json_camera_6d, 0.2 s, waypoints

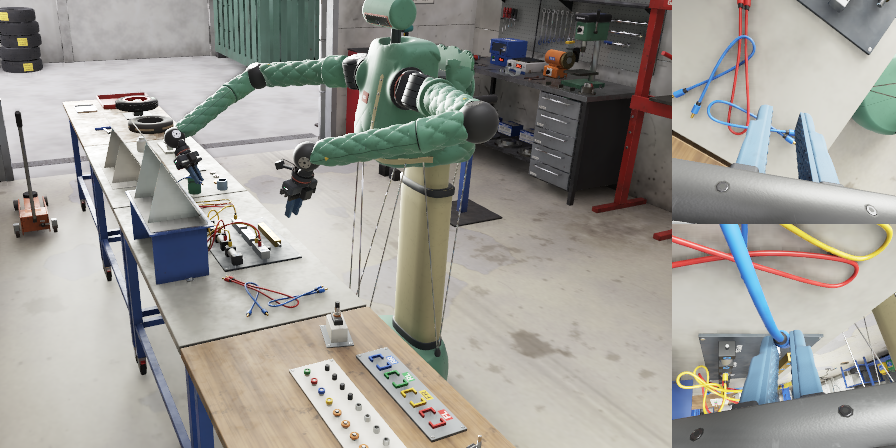R -580 -187 2826, 50 86 -5, 58 -30 75, 12. L -139 -38 2100, -26 78 57, 68 -27 68, 22. Base. Camera 1866, 2 -92 -38
{"right": {"position": [-0.580, -0.187, 2.826], "rotation": [-0.636, 0.408, 0.655, 0.585, -0.300, 0.754], "gripper": 0.012}, "left": {"position": [-0.139, -0.038, 2.100], "rotation": [-0.684, -0.567, 0.460, 0.680, -0.267, 0.682], "gripper": 0.022}, "base": [0.000, 0.000, 0.000]}

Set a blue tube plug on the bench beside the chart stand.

{"right": {"position": [-0.584, -0.225, 2.802], "rotation": [-0.661, 0.295, 0.690, 0.627, -0.289, 0.723], "gripper": 0.000}, "left": {"position": [-0.139, -0.038, 2.100], "rotation": [-0.684, -0.567, 0.460, 0.680, -0.268, 0.682], "gripper": 0.022}, "base": [0.000, 0.000, 0.000]}
